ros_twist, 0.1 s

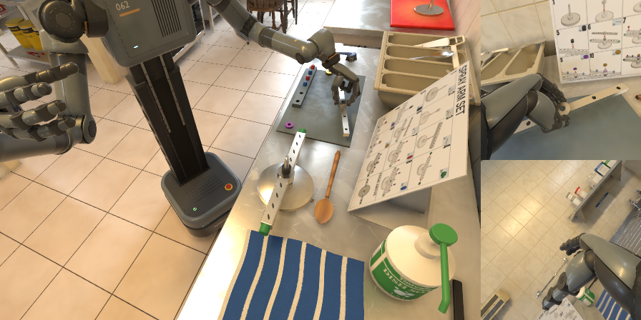R 547 -279 1349, 30 95 11, 93 -32 18, 96, tips 17 -13 122, 29 106 123, 6 107 125, -18 107 121. L 530 467 920, 29 -32 -90, -72 -69 1, 24, tips 16 -25 124, 25 -65 125, 6 -65 124, -13 -41 57. Base. Camera 955 -247 1529, -56 33 -76, 59 80 -9

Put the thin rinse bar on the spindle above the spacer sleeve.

right_twist: {linear: {x: 0.000, y: 0.000, z: 0.000}, angular: {x: 0.00, y: 0.00, z: 0.00}}
right_gripper: {position: 0.096}
right_thumb: {thumb_x: 0.000, thumb_y: 0.000, thumb_z: 0.000}
right_index: {index_x: 0.000, index_y: 0.000, index_z: 0.000}
right_middle: {middle_x: 0.000, middle_y: 0.000, middle_z: 0.000}
right_ring: {ring_x: 0.000, ring_y: 0.000, ring_z: 0.000}
left_twist: {linear: {x: 0.047, y: -0.194, z: 0.110}, angular: {x: 0.00, y: -0.01, z: -0.08}}
left_gripper: {position: 0.009}
left_thumb: {thumb_x: 0.009, thumb_y: -0.031, thumb_z: -0.010}
left_index: {index_x: 0.000, index_y: 0.009, index_z: -0.009}
left_middle: {middle_x: 0.000, middle_y: 0.009, middle_z: -0.009}
left_ring: {ring_x: 0.000, ring_y: 0.000, ring_z: 0.000}
cmd_vel: {linear: {x: 0.000, y: 0.000}, angular: {z: 0.00}}
